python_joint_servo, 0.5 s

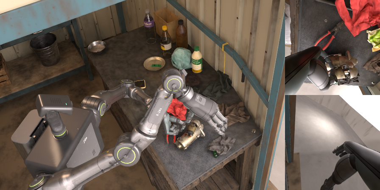R joints 118 1 38 12 -115 31, 703 97 656, 0 0 -100, 100 0 0, 114, tips 18 -13 147, 25 124 148, 5 125 149, -15 125 145, -33 123 122. L joints -4 60 137 44 -84 -134, 497 487 107, 93 10 -36, 35 9 93, 0, tips 21 -44 128, 23 -64 130, 8 -54 75, -12 -51 67, -26 -50 61. Torso joints 679. Camera 902 -801 1727, -32 64 -70, 94 33 -13
right.servo_j([2.068, 0.025, 0.669, 0.202, -2.001, 0.545])
right.gripper.move(0.114)
right.move_thumb(0.018, -0.013, 0.147)
right.move_index(0.025, 0.124, 0.148)
right.move_middle(0.005, 0.125, 0.149)
right.move_ring(-0.015, 0.125, 0.145)
right.move_little(-0.033, 0.123, 0.122)
left.servo_j([-0.077, 1.056, 2.394, 0.773, -1.465, -2.334])
left.gripper.move(0.000)
left.move_thumb(0.021, -0.044, 0.128)
left.move_index(0.023, -0.064, 0.130)
left.move_middle(0.008, -0.054, 0.075)
left.move_ring(-0.012, -0.051, 0.067)
left.move_little(-0.026, -0.050, 0.061)
torso.move(0.679)

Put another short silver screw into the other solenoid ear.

right.servo_j([2.067, 0.025, 0.670, 0.202, -2.002, 0.546])
left.servo_j([-0.121, 1.085, 2.366, 0.783, -1.349, -2.419])
left.move_thumb(0.023, -0.053, 0.124)
left.move_index(0.024, -0.055, 0.125)
